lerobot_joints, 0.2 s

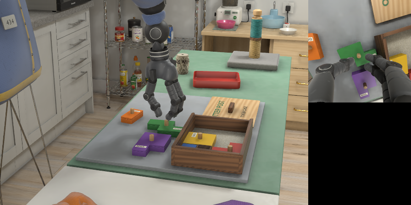R joints 118 22 -126 119 -57 5 -151, 667 -61 85, 10 0 -99, 89 -44 9, 28, tips 0 -26 177, 15 25 178, -15 24 178. Torso joints 613. Camera 889 -1516 643, -16 93 -34, 98 17 0
{"j1.pos": 117.8, "j2.pos": 22.0, "j3.pos": -126.2, "j4.pos": 119.4, "j5.pos": -56.6, "j6.pos": 5.0, "j7.pos": -151.3, "grip.pos": 18, "thumb_x.pos": 0.0, "thumb_y.pos": -25.9, "thumb_z.pos": 176.8, "index_x.pos": 15.2, "index_y.pos": 24.7, "index_z.pos": 178.3, "middle_x.pos": -15.2, "middle_y.pos": 24.1, "middle_z.pos": 177.7, "t1.pos": 612.7}

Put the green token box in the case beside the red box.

{"j1.pos": 116.6, "j2.pos": 21.9, "j3.pos": -126.6, "j4.pos": 119.2, "j5.pos": -56.2, "j6.pos": 3.8, "j7.pos": -151.4, "grip.pos": 12, "thumb_x.pos": 0.0, "thumb_y.pos": -19.9, "thumb_z.pos": 176.8, "index_x.pos": 15.2, "index_y.pos": 19.7, "index_z.pos": 178.3, "middle_x.pos": -15.2, "middle_y.pos": 20.1, "middle_z.pos": 178.7, "t1.pos": 612.6}
